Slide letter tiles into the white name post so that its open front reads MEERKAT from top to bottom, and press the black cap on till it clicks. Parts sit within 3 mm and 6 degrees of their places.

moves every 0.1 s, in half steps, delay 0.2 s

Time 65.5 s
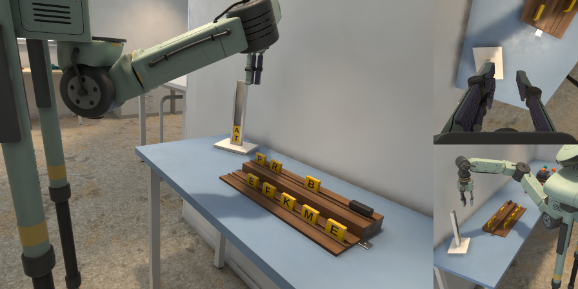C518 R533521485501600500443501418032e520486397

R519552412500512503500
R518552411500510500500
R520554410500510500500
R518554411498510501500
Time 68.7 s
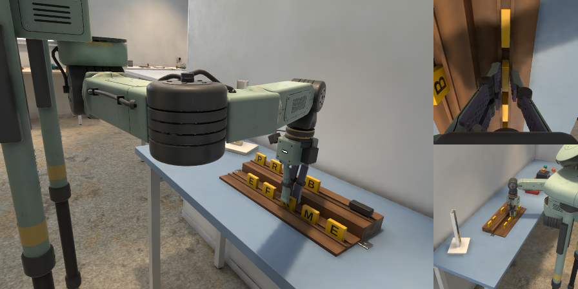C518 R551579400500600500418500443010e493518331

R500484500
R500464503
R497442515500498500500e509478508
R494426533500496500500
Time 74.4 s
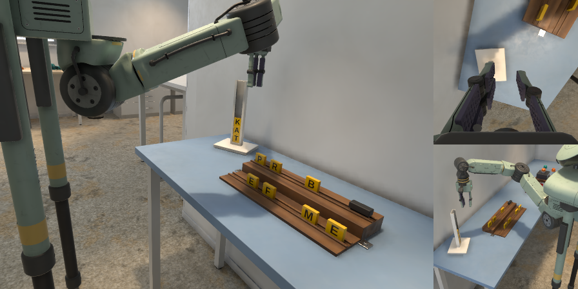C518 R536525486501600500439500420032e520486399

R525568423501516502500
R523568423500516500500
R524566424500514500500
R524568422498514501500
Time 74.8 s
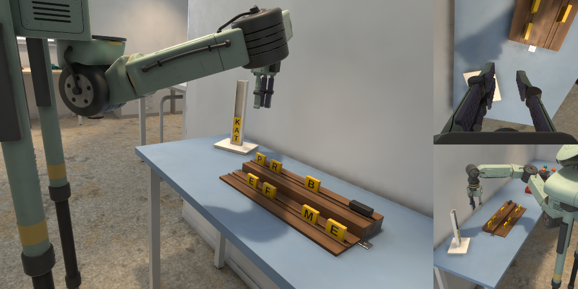C518 R541538471500600501431501427032e521494382

R525566423498516501500
R525568423500516500500
R522564426500514500500
R518552439500512500500
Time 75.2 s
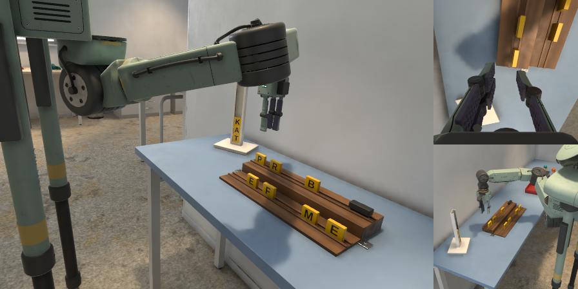C518 R546553454500600500423500436032e518501366

R515540455500510500500
R511526468
R506514482500502500500
R502506493
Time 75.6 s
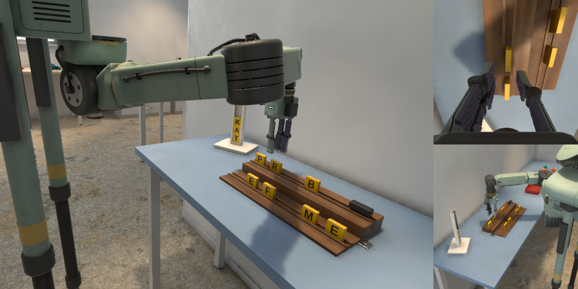C518 R550564442500600500418500442032e515506358

hold
hold
hold
R500514500500502500495
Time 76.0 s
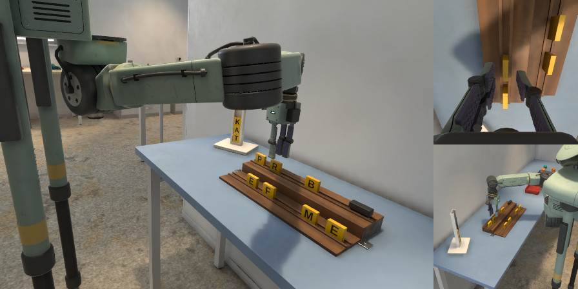C518 R550565441500600501418500443032e514506357

R500528500
R500532500
R500526500499500498471
R500518500
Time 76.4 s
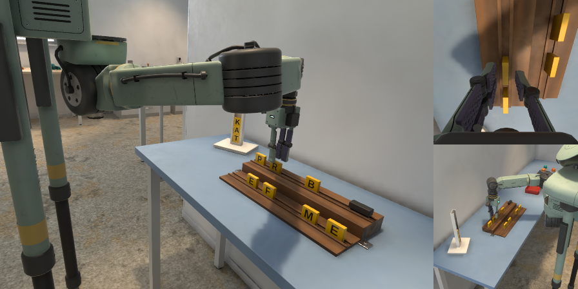C518 R550569441500600500418500443027e515509357

hold
hold
hold
R500500500
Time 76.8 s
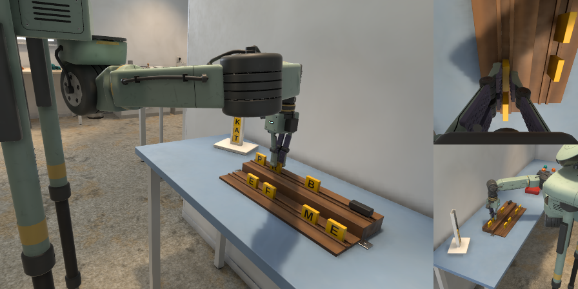C518 R550572441501600500418500443010e515509357

R500498500
R500484500
R500464503
R496440511500496500500
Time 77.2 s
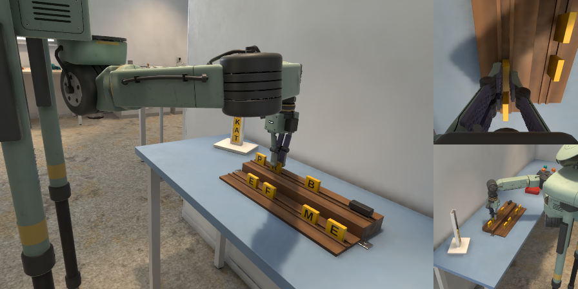C518 R550571441501600500418501443009e515509357

R492422525498494501500
R485418545498490501500
R480424562498486501500
R478426572500484500500
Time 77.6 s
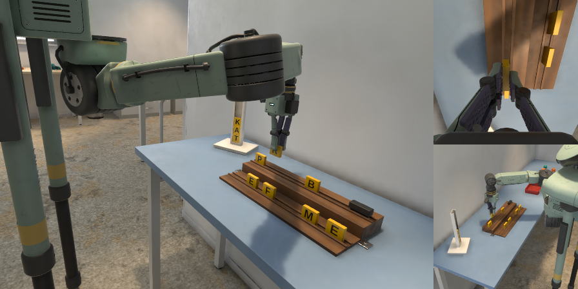C518 R548556446500600500420500440009e516501362

R476426573501484502500
R476426573500484500500
R476426573500484500500
R476428573500484500500
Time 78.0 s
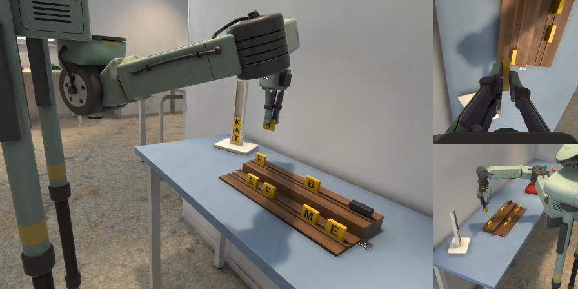C518 R544539462500600500428500430009e519493376

R478426574500482500500
R476428573500482500500
R476428573502484499500
R476432578502484499500
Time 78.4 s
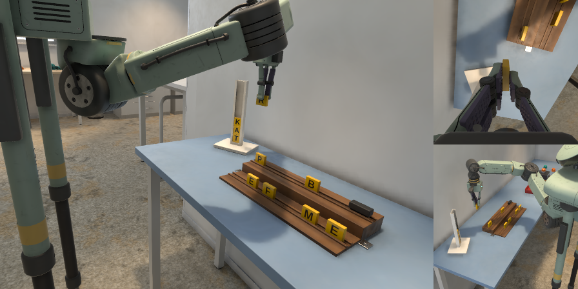C518 R539524477500600499437499422009e520486392

R474442583500486500500
R472454589500490500500
R470468593502492499500
R470482593502494499500
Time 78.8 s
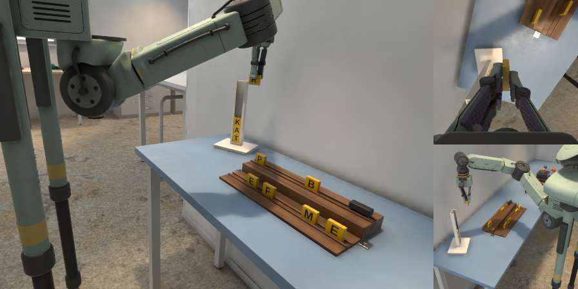C518 R533511495499600499445499416009e517480412

R474494585
R480502565
R485504545
R493504526502500499500
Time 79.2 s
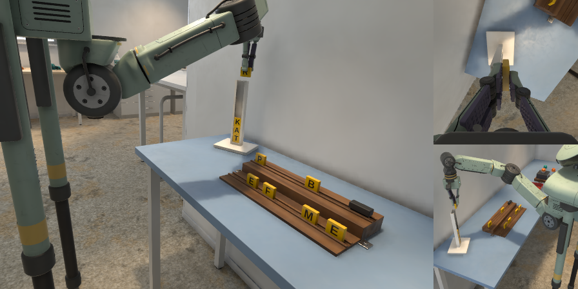C518 R527508513500600499448499415009e512479430

R497502513
R501502504
hold
hold
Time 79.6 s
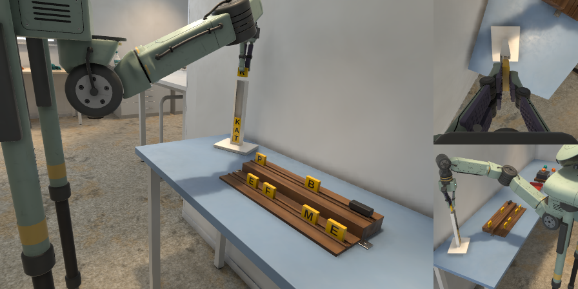C518 R526509516500600500448500415009e510479433

hold
R498510501
R498520501
R500526500
R500526500
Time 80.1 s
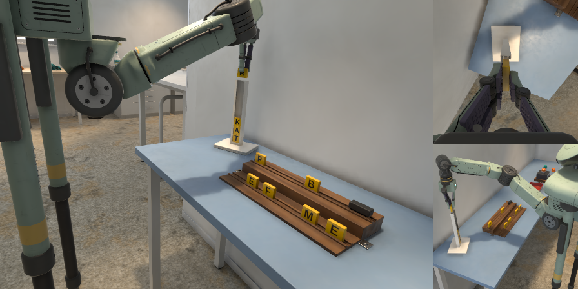C518 R526511517500600500448500415009e511480433

R500524500
R500520500500500500523
R500512500
hold
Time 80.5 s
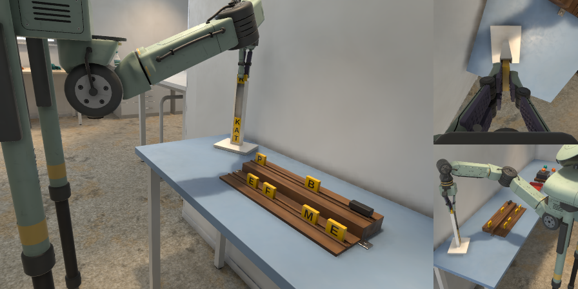C518 R526516517500600500448500415010e513483432

hold
hold
hold
hold
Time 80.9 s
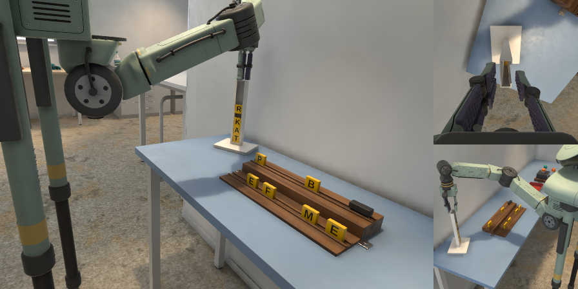C518 R526517517500600500448500415032e513483432

hold
R500484497
R500470487
R502472458
R506488428
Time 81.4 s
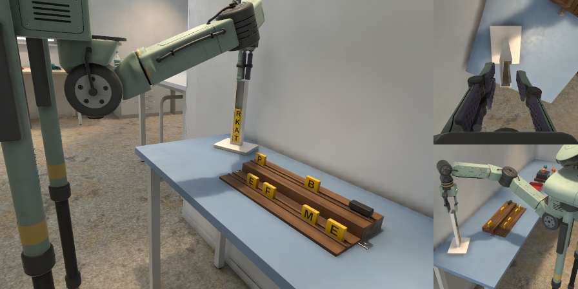C518 R526515516500600500448500415032e512481431

R509512408500504500500
R508532401498506501500
R506550405500510503500
R505562414500512503500
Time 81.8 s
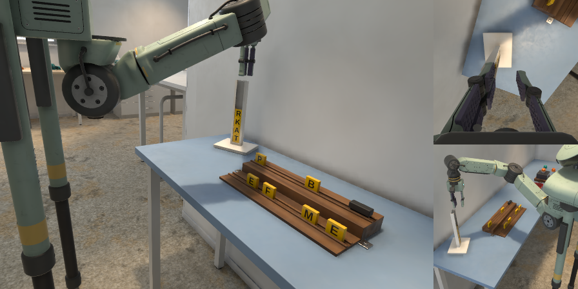C518 R527514501501600500446501416032e517481412

R506568415498512501500
R506568418498514501500
R504566419498514501500
R506570415498514501500
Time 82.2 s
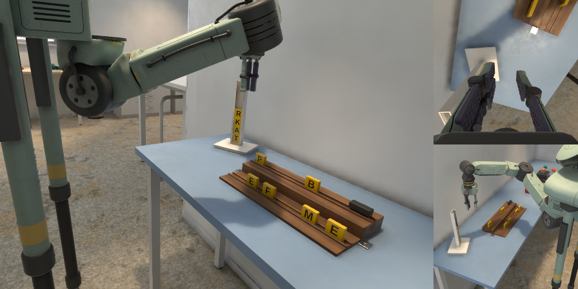C518 R528527482501600500440501420032e520487392

R506568418500514500500
R506566418500514500500
R504566419498512501500
R506568418500512503500
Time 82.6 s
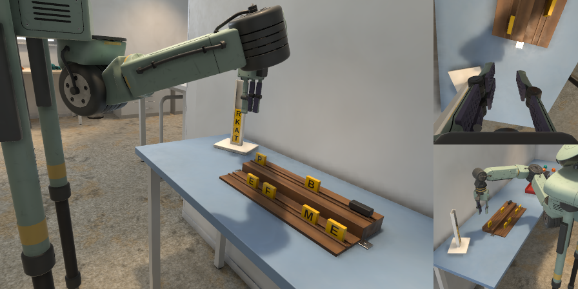C518 R529542464501600500431501427032e518494373

R506566418498514501500
R504564419500514500500
R504566419500514500500
R506564421500512500500
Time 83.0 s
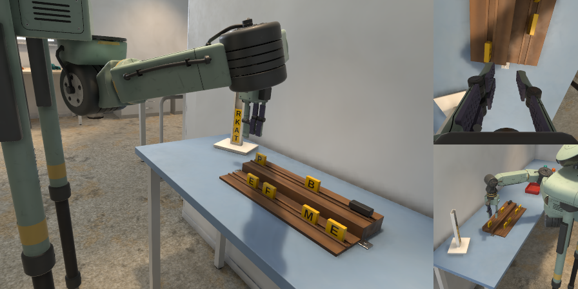C518 R531558445500600500424500435032e513502356

R504554435500510500500
R502542452500508500500
R502526468498506501500
R502514480
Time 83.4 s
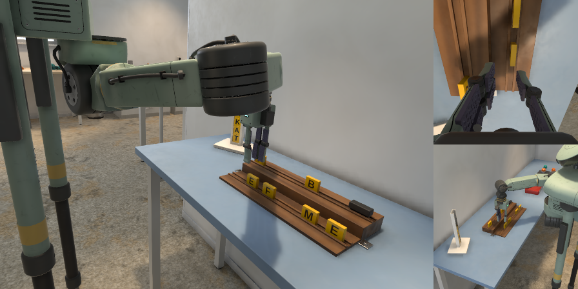C518 R531569432500600501419501441032e505509343

R501508492
hold
R500500500
hold
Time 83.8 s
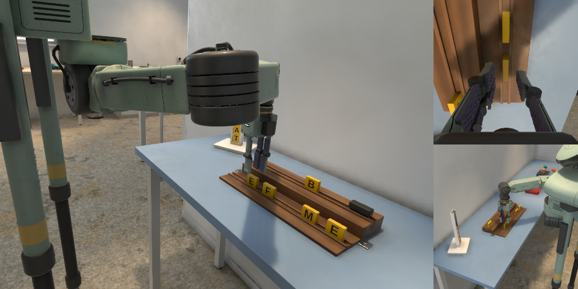C518 R532572428500600500418500443032e504510342

hold
hold
R500514500500500500495
R502526499
R502532499
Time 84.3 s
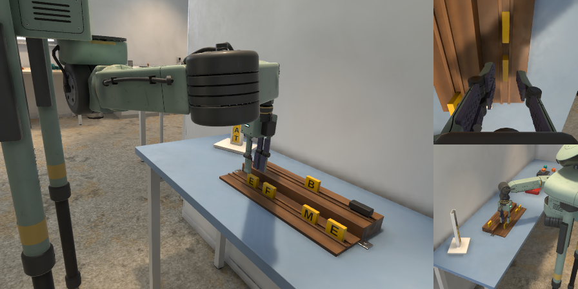C518 R532573428500600500418500443032e504510342

R500528497
R499518498
R500508500
hold
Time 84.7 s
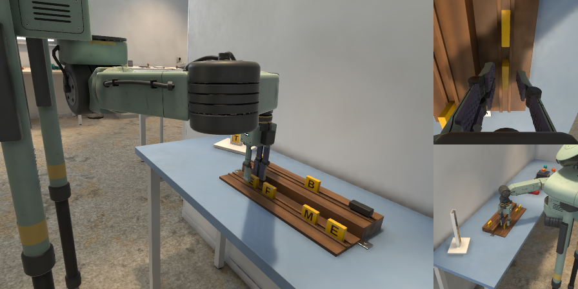C518 R532579427500600500418500442031e504513342

R500500500500500500472
hold
R500496500
R500484500
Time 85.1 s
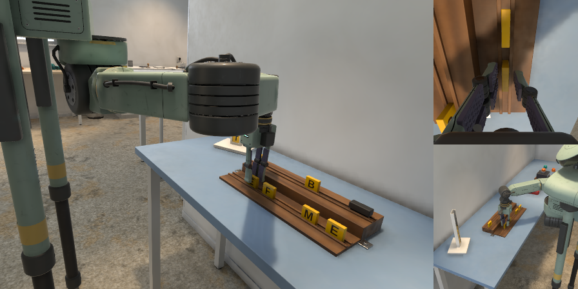C518 R532579427500600500418500442017e504513342

R501466502
R500440513500498500500
R499422527500496500500
R496418549500492500500
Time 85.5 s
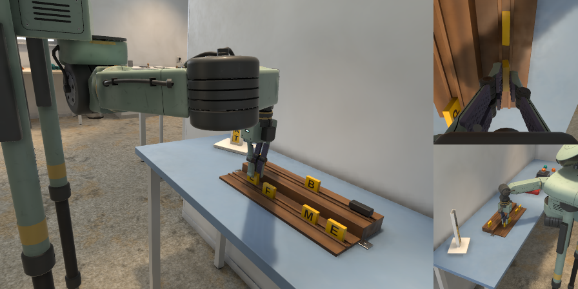C518 R532572428500600500418500442009e504509342

R495422568500488500500
R495428576500486500500
R496428578500486500500
R496428578500486500500
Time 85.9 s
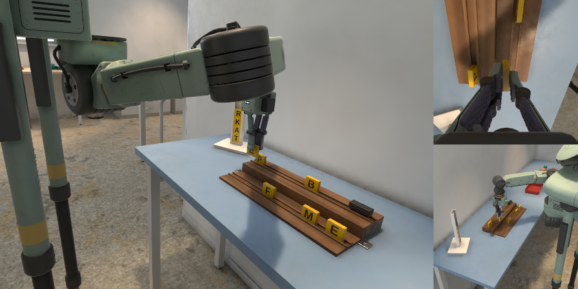C518 R531555441500600500423500436009e511500353

R494428579500484500500
R494430579500484500500
R495428576502486499500
R495428576502486499500
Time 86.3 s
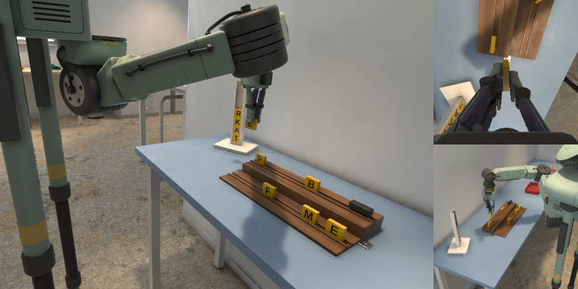C518 R530539458500600500431499428009e517492370

R494428579500486500500
R494428579500486500500
R496430581500486500500
R494436582502488499500
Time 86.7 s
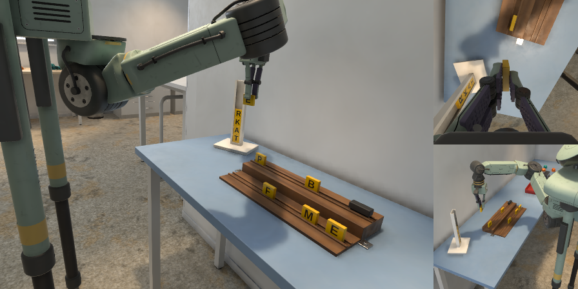C518 R529523475499600500439499421009e518484388

R493442587502488499500
R494454592500490497500
R494468597500492497500
R494484597
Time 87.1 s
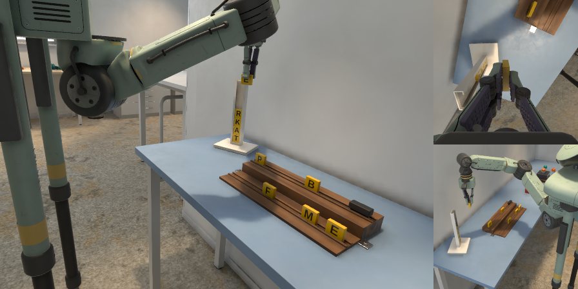C518 R527511494499600500446499416009e516479409

R493496590502498499500
R497502569
R499506550
R500504528
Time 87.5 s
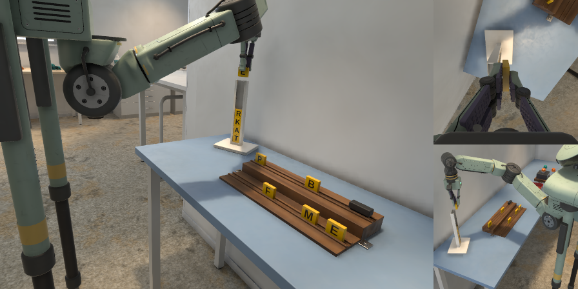C518 R526508512500600499448499414009e511479429

R500504513
R501502504
hold
hold
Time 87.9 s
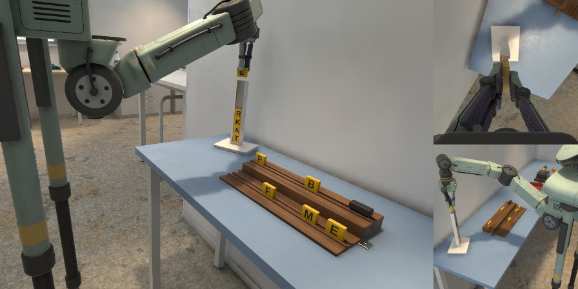C518 R526509516500600500448500415009e510479433

hold
R501510502
R503518500
R503524500
R500526500
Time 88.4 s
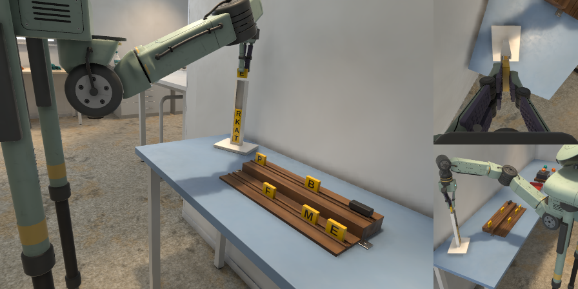C518 R526511517500600500448500415009e511480433

R500526500
R501522502500500500523
R501514502
R500504500
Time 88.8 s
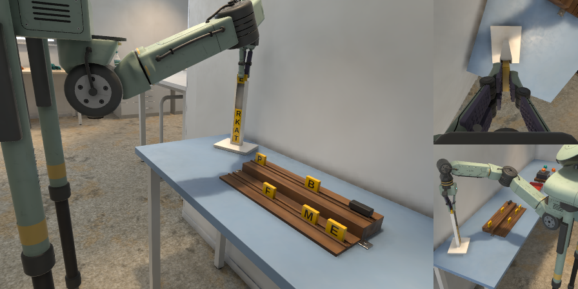C518 R526517517500600500448500415012e513482432

hold
hold
hold
hold
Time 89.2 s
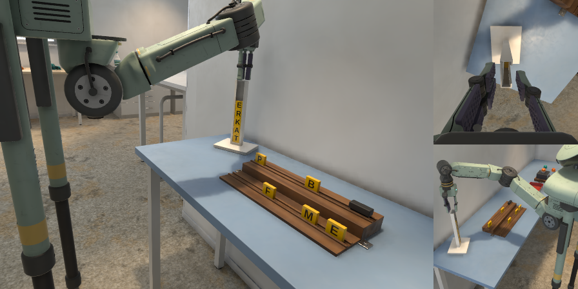C518 R526517517500600500448500415032e513483432

hold
R500484497
R503470487
R512472457
R524488427
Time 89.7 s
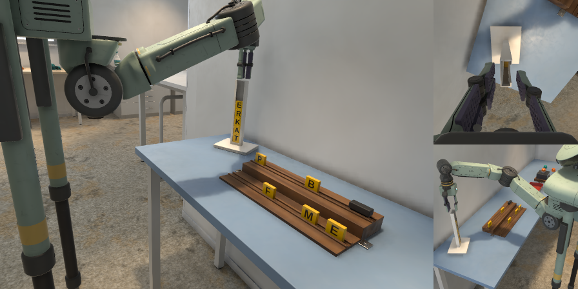C518 R526514516500600500448500415032e512481431

R531506408500502500500
R530520404500504500500
R531534401498506501500
R529542402500508503500
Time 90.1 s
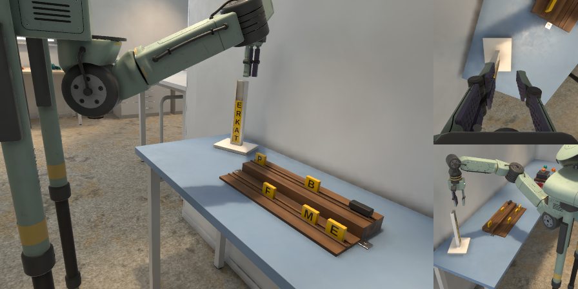C518 R532514498501600500447501415032e517481413

R529544405500510503500
R529544405498510501500
R529544405498508501500
R529544408498508501500
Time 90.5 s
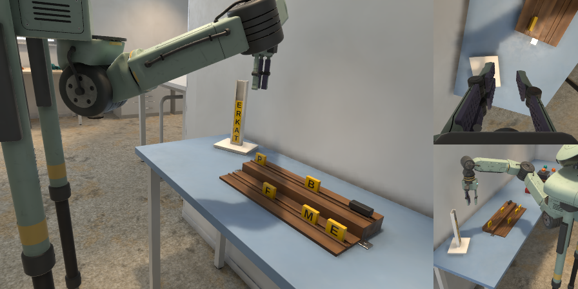C518 R538523477500600500441501419032e519486391

R530546404498508501500e485522412
R529544405500510500500
R527544406500510500500
R529544405498508501500
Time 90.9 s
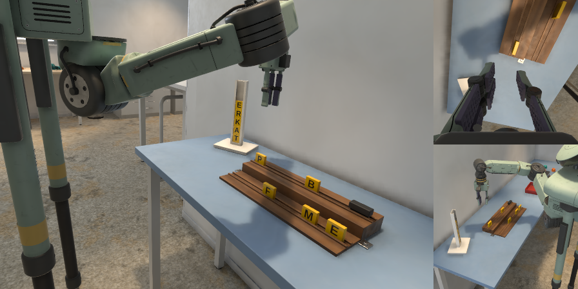C518 R544533457500600501436501423032e517491372

R528544408498508501500
R529544405498510501500
R527544406500510500500
R527544406499508498500
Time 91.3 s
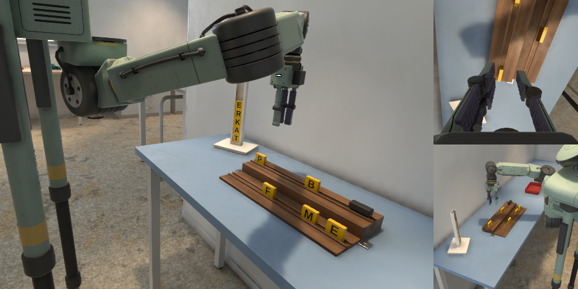C518 R551542436500600500431500427032e511497356

R529544405499508498500
R530544407500508500500
R530544407498510501500
R529546405498510501500
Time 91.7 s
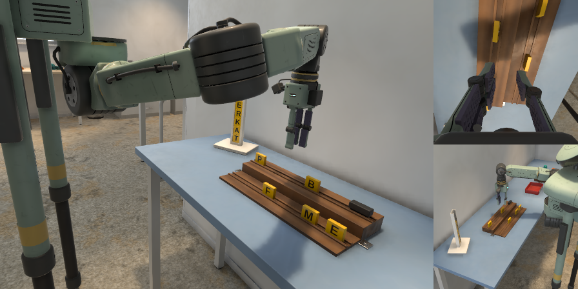C518 R557552416500600501427501432032e504504343

R529544405499508498500
R528544403499508498500
R529544405500510500500
R529544408500510500500
